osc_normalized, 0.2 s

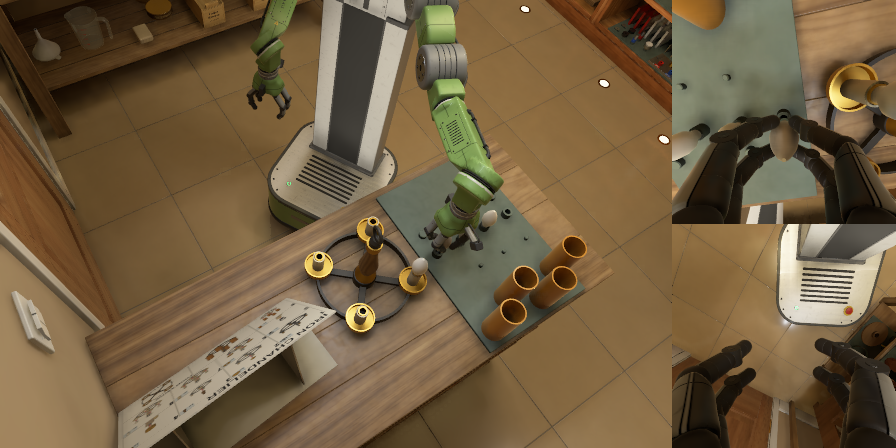R 172 -184 702, 0 0 -100, -8 100 -1, 70, tips 18 -43 147, 18 43 147, -18 43 147, -18 -43 147. L 482 485 947, 0 1 -100, 74 -67 0, 9, tips 19 12 146, 18 -13 146, -18 -14 146, -18 14 146. Base. Camera 1132 437 2029, -45 -16 -88, -46 88 8

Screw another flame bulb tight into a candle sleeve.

[0.000, 0.000, 0.000, 0.000, 0.000, 0.000, -0.11, 0.000, 0.000, 0.000, 0.000, 0.000, 0.000, 0.000, 0.000, 0.000, 0.000, 0.000, 0.000, 0.017, -0.064, 0.153, -0.001, 0.002, 0.100, 1.00, 0.000, 0.000, 0.000, 0.000, 0.000, 0.000, 0.000, 0.000, 0.000, 0.000, 0.000, 0.000, 0.000, 0.000, 0.000]
